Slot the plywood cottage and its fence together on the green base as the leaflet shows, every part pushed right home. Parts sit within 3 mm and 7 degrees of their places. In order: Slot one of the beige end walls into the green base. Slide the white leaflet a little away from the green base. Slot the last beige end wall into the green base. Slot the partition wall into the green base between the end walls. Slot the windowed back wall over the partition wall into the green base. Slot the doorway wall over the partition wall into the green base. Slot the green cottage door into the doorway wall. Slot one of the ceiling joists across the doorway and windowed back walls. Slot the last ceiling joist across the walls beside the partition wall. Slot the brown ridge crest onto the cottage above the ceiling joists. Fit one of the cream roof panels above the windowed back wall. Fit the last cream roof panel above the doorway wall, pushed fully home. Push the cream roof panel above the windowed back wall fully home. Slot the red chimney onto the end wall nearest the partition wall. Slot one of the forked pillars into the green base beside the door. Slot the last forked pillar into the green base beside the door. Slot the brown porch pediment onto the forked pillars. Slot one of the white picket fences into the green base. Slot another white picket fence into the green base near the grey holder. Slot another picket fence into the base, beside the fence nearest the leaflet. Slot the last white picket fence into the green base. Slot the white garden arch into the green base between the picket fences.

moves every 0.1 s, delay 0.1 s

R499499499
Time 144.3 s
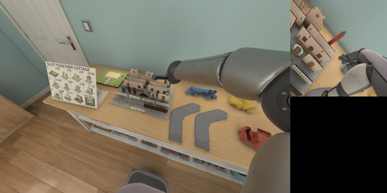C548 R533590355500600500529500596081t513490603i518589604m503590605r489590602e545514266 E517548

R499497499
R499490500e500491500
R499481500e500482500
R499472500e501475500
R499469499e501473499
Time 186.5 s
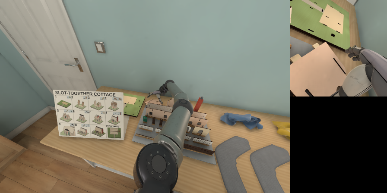C540 R520637403492597479421507561081t513469589i518610590m503610591r489611587e543580328 E425540

R498506497
R498506497
R499506497
R499506497
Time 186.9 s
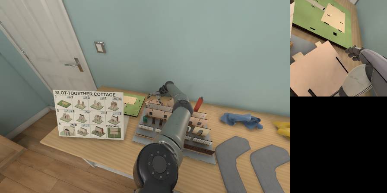C540 R519639403492597479421507561081t513469589i518610590m503610591r489611587e543580327 E425540

R499506497
R499505498
R499505498
R499504498
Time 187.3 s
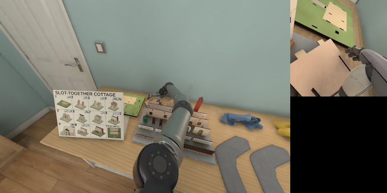C540 R519641402492597479421507561081t513469589i518610590m503610591r489611587e543581327 E425540

R499504497
R499504497
R499503498
R499502498
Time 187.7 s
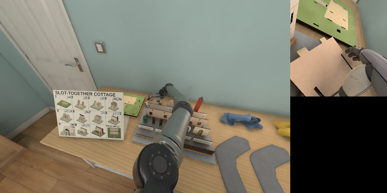C540 R519643402492597479421507561081t513468589i518610590m503610591r489611587e543582327 E425540

Rt499500500
hold
hold
R498501499t500505504i500493505m500494505r500495505
Rt500511509i500488509m500488509r500488510
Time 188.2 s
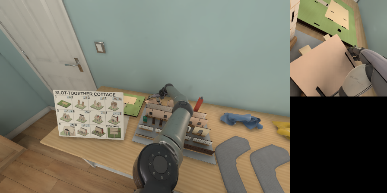C540 R519644402492597478421507561081t512468589i518610590m503610591r489611587e543582327 E425540

Rt500512509i500490507m500489509
Rt500509508i500499500m500501499r500495503
Rt501505503i500498500
Rt500503502m500504496r501500499
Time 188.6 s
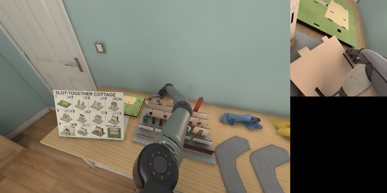C540 R519643402492597478421507561081t512470591i518606594m503602598r489602595e543582328 E425540

Rt500502500i499496502
hold
hold
Rt500501501i500498501r500500501
R499500499i500501500r500501500
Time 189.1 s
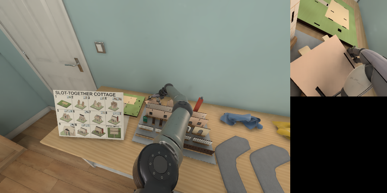C540 R519644402493597478421508561081t513470590i517606592m503606594r490603594e543582327 E425540

R499499500t500499500i500502498m500502499r500502498
Rt500498498i500502498m500503497r500502497
R498497500m500503498r500502498
R498495500
R499493500
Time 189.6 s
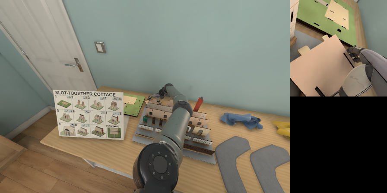C540 R519643402492597478421507561081t513468589i518609590m503608592r490605592e543582327 E425540

R500491501m500501499r500502499
R500488501i500501500m500501499r500505496
R500485502
R500483502m500501499
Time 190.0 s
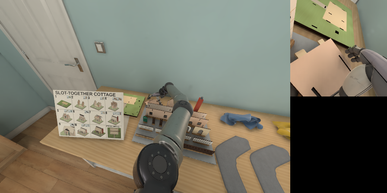C540 R519641403492597479421507561081t513468589i518609590m503609591r490608591e543581327 E425540

R500483502
R500484502
R500486502
R499490501
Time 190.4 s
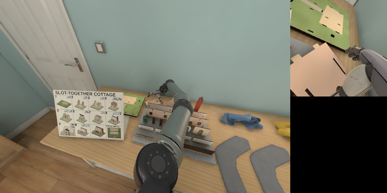C540 R520635404492597479421507561081t513468589i518610590m503610591r489611588e543579328 E425540

R499495500
hold
hold
hold
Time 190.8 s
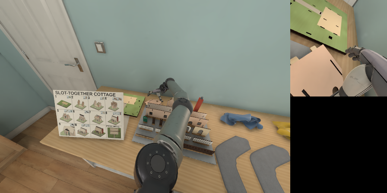C540 R520633404492597479421507561081t513468589i518610590m503610591r489611588e542578328 E425540

R499494499
R499489499501500499500
R500483499502501497500
R501478500504501495500
R502475502506502493500
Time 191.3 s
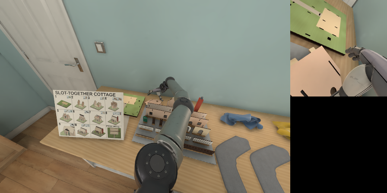C540 R520631404493598479422507562081t513468589i518610590m503610591r489611588e543577327 E425540

R504474504509503490500
R506479507511503488500
R508486509512504486500
R511498511510503488500
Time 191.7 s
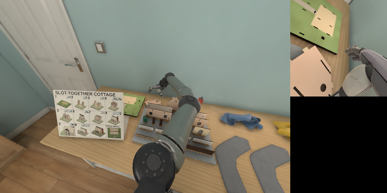C540 R522623406503599489424510565081t513468589i518610590m503610591r489611588e548571325 E425540

R513509512507502492500
R512517510504501495500
R509519507
R505513503
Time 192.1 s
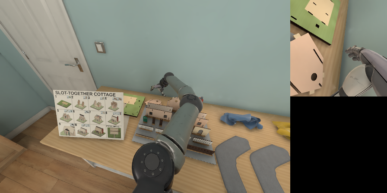C540 R527624411514599498428512568081t513468589i518610590m503610591r489611588e548570324 E425540

R502506501
hold
hold
hold
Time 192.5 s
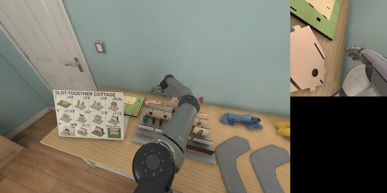C540 R528628412515599498428512568081t513468589i518610590m503610591r489611588e547571325 E425540

Rt500501501i500499501m500499501
Rt499504505i498495505m500487505r500492504
Rt500511510i497487510m500450502r500462510
Rt502516512i496485511m501433482r501431491
Rt502516510i497484509m502442468r502433471
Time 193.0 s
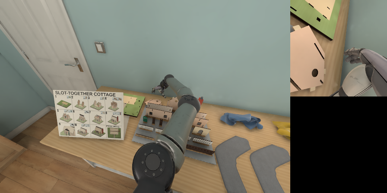C540 R528628412515599498428512568081t513474595i516603596m503581597r490590596e547571325 E425540

Rt501512506i498489506m502471471r501459462
Rt499507503r501487475
Rt498503501m500498494
Rm500499497r500499495
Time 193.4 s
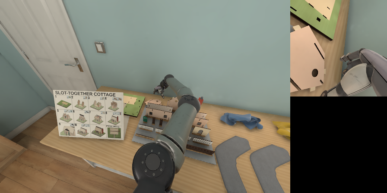C540 R528628412515599498428512568062t514489603i513589604m505537565r491534560e547571325 E425540

R499501499t499503501i500498501r500500496
R500505499501500501500t500509502i500492502m500500498
R500509499t500502501i500498501m500500499r500500498
R500510499t500511502i500490502m500500498r500500498
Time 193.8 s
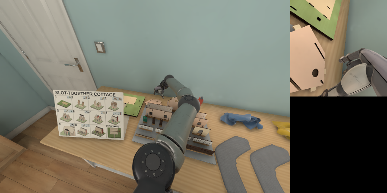C540 R528629412514599499428511568054t513494604i513583606m505537562r491534556e547572325 E425540

R499508499t500498500i500503499m500500501r500500499
Rm500500501
hold
hold
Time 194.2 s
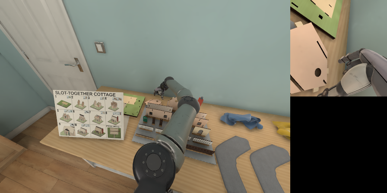C540 R528632412514599499428511568054t513494605i513584605m505537562r491534555e547573325 E425540

hold
R499501499
R500503499
R500505499501500500500
R500506499501500501500
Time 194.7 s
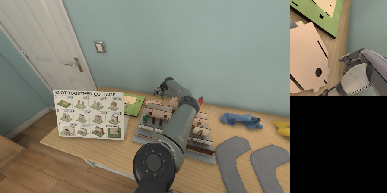C540 R528633412514599499428511568056t513493604i513585605m505537563r491534555e547573325 E425540

R499506499
R499506499501500501500
R499506499501500501500
R499506499502500501500
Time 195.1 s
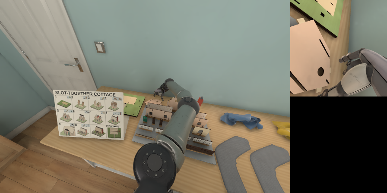C540 R528635412513599500428509568056t513493604i513585605m505537563r491534555e547574325 E425540

R499506499
R499506499
R500506499
R500506499
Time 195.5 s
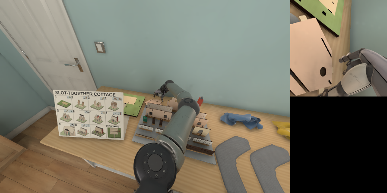C540 R528637412512599502427507568056t513493604i513585605m505537563r491534555e547576325 E425540

R499506499
R499506499
R499506499
R499506499
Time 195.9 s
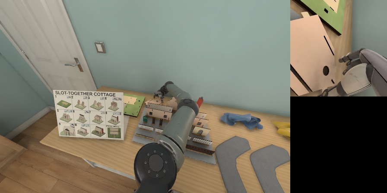C540 R529640412512599502428507569056t513493604i513585605m505537563r491534555e547577325 E425540

R499505499
R499504499
R499502499
R499502499e499507500
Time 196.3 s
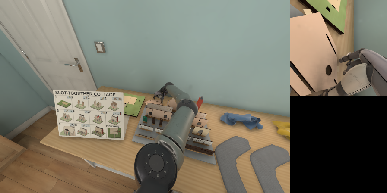C540 R528642412512599502427507568056t513493604i513585605m505537563r491534555e546578325 E425540

R499502499e499507500
R499502499e499505499
R499502498e499502501
hold
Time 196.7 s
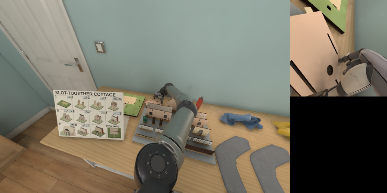C540 R528643412512599502428507569056t513493604i513585605m505537563r491534555e546579325 E425540

R499501499
R499502499500500500500
R499499499
hold
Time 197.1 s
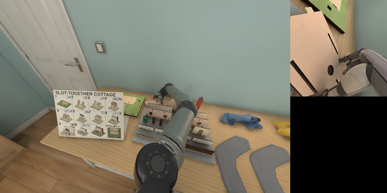C540 R528643412511599502428507569056t513493604i513586605m505537563r491534555e546579326 E425540

Ri500499500
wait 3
Rt500503500i500497501
Rt500512500i500486501
Rt499512500i500485501
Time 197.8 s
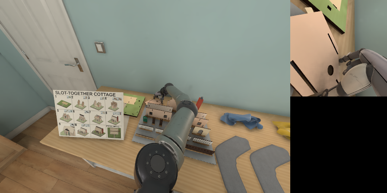C540 R528643412511599502428507569054t513495605i512585605m505537563r491534555e547579325 E425540

Rt499511500
Rt500503500i501496500m500500499
Rt501512501i501488501m500500497r500500498
Rt502521499i502479499
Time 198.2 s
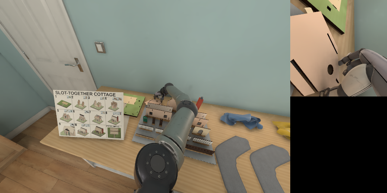C540 R528643412511599502428507569041t513503604i512576605m505537562r491534555e547579325 E425540

Rt501522499i502477499m500500497r500500498
Rt501522498i502476498m500500497r500500498
Rr500500498
Rm500500497r500500498
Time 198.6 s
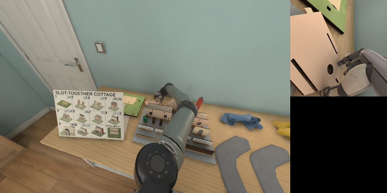C540 R528643412511599502428507569037t513506605i512574606m505537558r491534552e547579325 E425540

Rr500500498
hold
Rm500500498r500501498
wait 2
Rt500513499i501487499r500500499
R499502499t500502500i500498500m500500501r500499500
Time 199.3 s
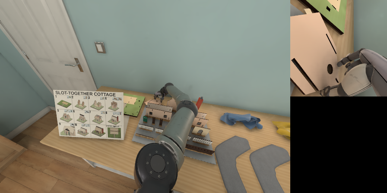C540 R528642412511599502428506569037t513506605i512573606m505537555r491535549e547579325 E425540

R499501499t500499500i500501500r500499501
R499499499t500498500i500503500
R499497500t500497500i500504500r500500501
R499495499t500494500i500507500m500500501r500500501
R499491499t500491500i501509500m500500504r500500503
R499489499t500493500i501506500m500500505r500500504
